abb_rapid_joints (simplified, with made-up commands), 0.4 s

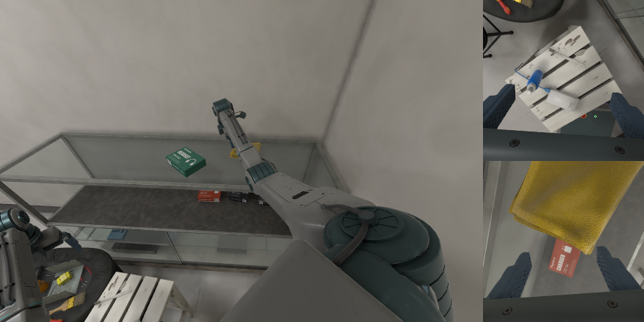R joints 56 23 57 -1 -103 96, 747 -543 1127, 11 -28 -95, -90 38 -21, 76. L joints 44 0 63 0 -107 0, 724 239 990, 0 0 -100, 0 -100 0, 110. Torso joints 894. Camera 121 -59 1617, 58 -52 -62, -67 -75 0
T_ROB_R: MoveAbsJ [55.6,23.1,57.2,-0.6,-103.4,95.8], v10, fine, tool0;
T_ROB_R: g_MoveTo 75.7;
T_ROB_L: MoveAbsJ [44.2,0.0,63.1,-0.1,-107.1,0.0], v10, fine, tool0;
T_ROB_L: g_MoveTo 110.0;
Set_torso [894.5];

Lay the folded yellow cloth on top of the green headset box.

T_ROB_R: MoveAbsJ [54.4,29.2,59.0,11.4,-104.2,76.6], v150, fine, tool0;
